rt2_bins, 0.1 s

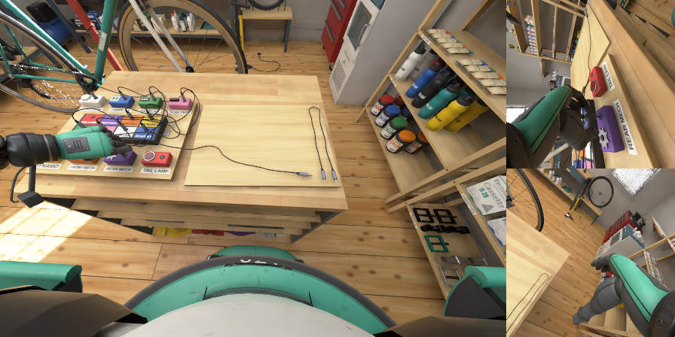R 572 -301 426, 0 0 -100, 100 0 0, 96, tips 15 -12 123, 21 106 124, 4 106 125, -13 107 122, -28 104 102. L 404 412 64, 56 9 -82, -26 96 -7, 1, tips 17 -35 106, 18 -57 109, 7 -45 62, -10 -43 56, -22 -42 51. Base. Head 3 53. Camera 122 4 468, 51 3 -86, 5 -100 -1

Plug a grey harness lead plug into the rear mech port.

0 128 128 128 128 128 128 0 128 128 128 128 128 128 128 128 128 128 128 128 128 128 128 128 128 128 128 128 128 255 128 127 128 128 129 128 128 128 128 128 128 128 128 128 128 128 128 128 128 128
